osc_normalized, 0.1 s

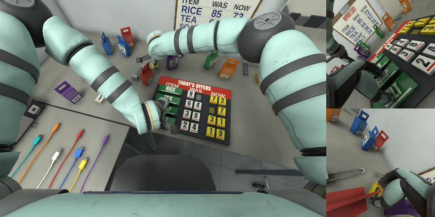R 620 41 44, 0 0 -100, 99 14 0, 32, tips 13 16 104, 17 61 105, 3 61 105. L 360 -3 36, 3 -5 -100, -96 29 -4, 55, tips 13 -6 104, 18 -73 105, 3 -73 105. Base. Head 0 54. Camera 144 1 502, 45 0 -89, 0 -100 0

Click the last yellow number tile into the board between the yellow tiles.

[-0.066, -0.069, 0.025, 0.002, 0.005, 0.194, 0.56, 0.000, 0.000, 0.000, 0.000, 0.000, 0.000, 0.000, 0.000, 0.000, -0.001, 0.003, 0.012, -0.001, -0.027, 0.007, -0.39, 0.000, 0.000, 0.000, 0.000, 0.000, 0.000, 0.000, 0.000, 0.000, 0.000, 0.000, 0.000, 0.000, 0.000]
